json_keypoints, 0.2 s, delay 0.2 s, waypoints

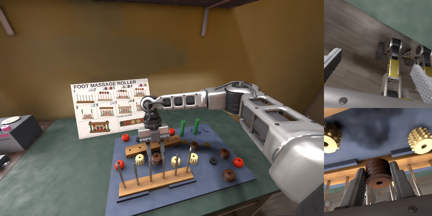R 392 -167 818, -41 11 -91, -25 -97 0, 38. L 289 281 1016, 0 0 -100, 0 -100 0, 110. Base. Camera 119 -43 1215, 76 -41 -51, -48 -88 0
{"right": {"points": [440.8, -180.0, 926.7, 399.2, -139.3, 817.9, 384.7, -195.0, 817.8]}, "left": {"points": [289.3, 280.6, 1136.0, 289.4, 215.5, 1016.1, 289.3, 345.5, 1016.0]}, "base": [0.0, 0.0, 0.000]}

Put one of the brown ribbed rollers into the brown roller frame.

{"right": {"points": [429.7, -148.3, 1012.1, 387.9, -110.2, 903.1, 374.8, -161.3, 903.0]}, "left": {"points": [288.9, 281.1, 1136.1, 289.0, 216.0, 1016.2, 288.9, 346.0, 1016.1]}, "base": [0.0, 0.0, -0.001]}
